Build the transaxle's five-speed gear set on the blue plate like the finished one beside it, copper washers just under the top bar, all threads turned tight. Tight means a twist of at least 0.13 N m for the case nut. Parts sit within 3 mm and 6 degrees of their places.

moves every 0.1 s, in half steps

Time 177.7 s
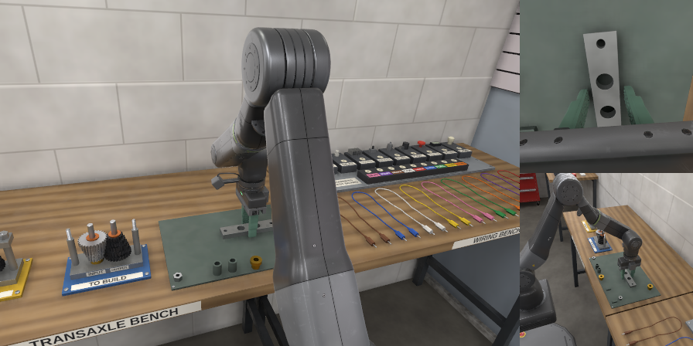C526 R504638438500600500464500593046e514519369

R499498499500500500460
hold
hold
hold
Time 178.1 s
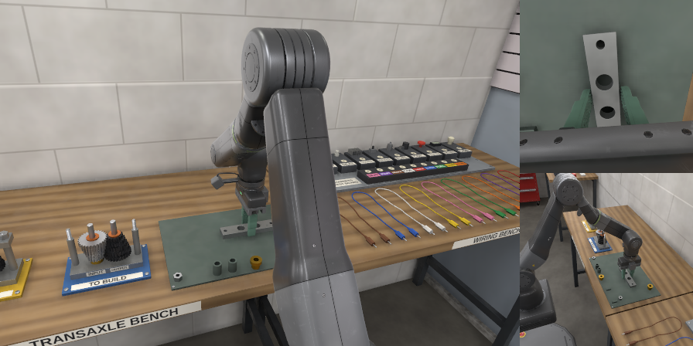C526 R504638438500600500464500593033e513519369

R501498499500500500462
hold
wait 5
R500478497
R496454496
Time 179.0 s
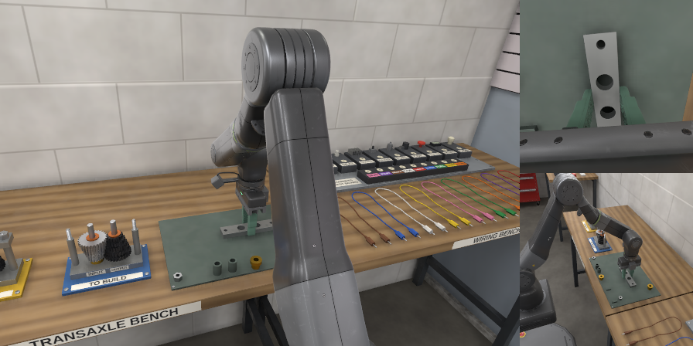C526 R504637438500600500464500593033e514518368

R483434489
R465426482
R445428471
R430434464
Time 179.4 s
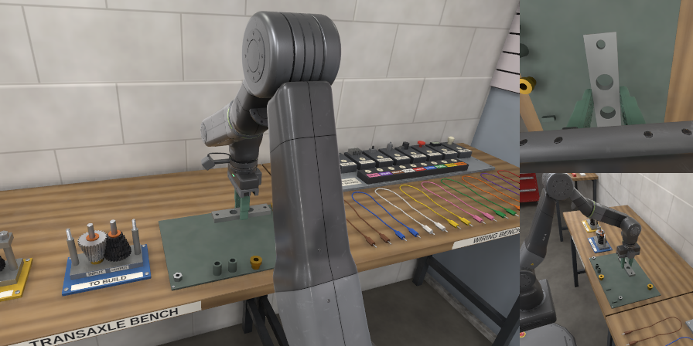C526 R497623435500600500464500593033e514513359

R420444460
R416454459
R414462457
R414466454
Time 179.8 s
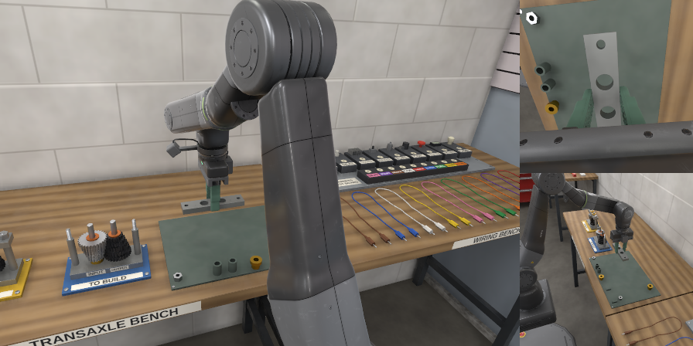C526 R479613426501600500464500593033e510510350

R412470455
R412474455
R410478453
R410480453
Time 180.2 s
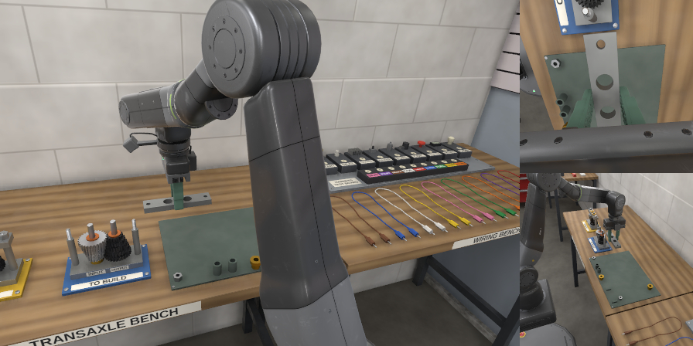C526 R460607416501600500464500593033e504510345

R410482453
R409486455
R409492455
R412496455
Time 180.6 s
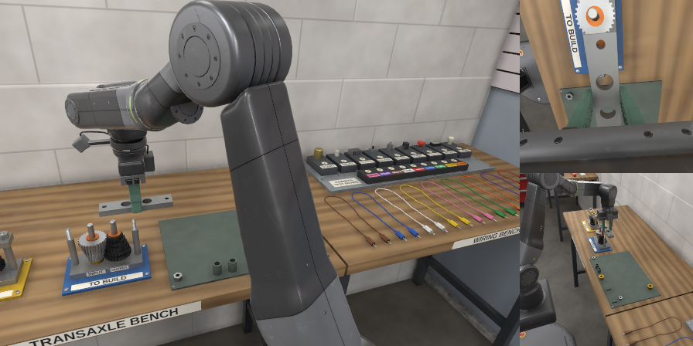C526 R439605407501600500464500593033e497512342

R422502458
R436506466
R462514479
R485518489
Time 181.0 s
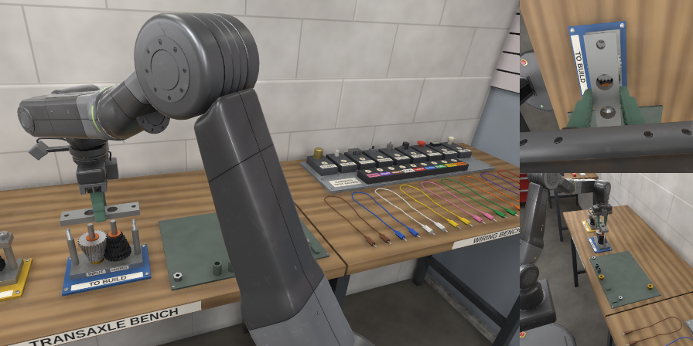C526 R425607400501600500464500593033e489515341

R498512496
hold
hold
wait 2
R506496500
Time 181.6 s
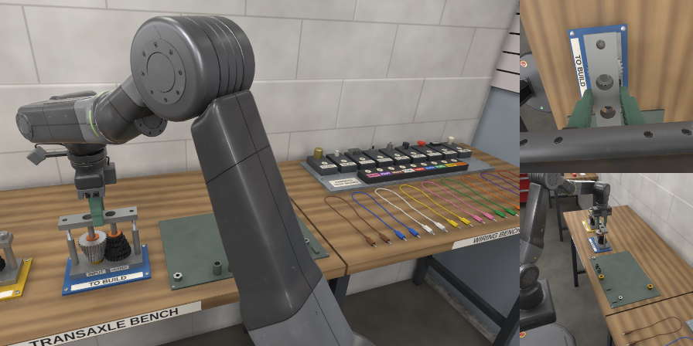C526 R425609399500600500464500593033e488515341

hold
R506496500
hold
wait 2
R503506497
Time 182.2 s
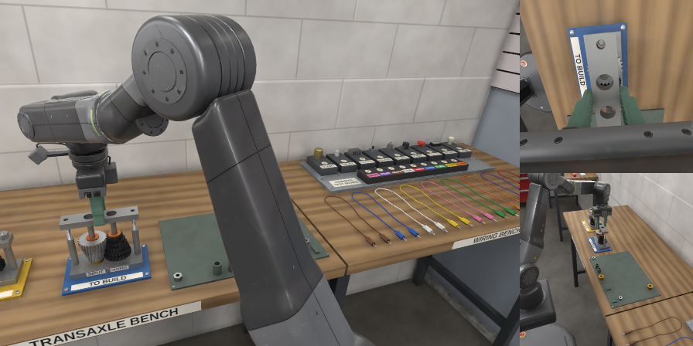C526 R425608400500600500464500593033e489515341

R504512498
R503514500
R503508500
hold
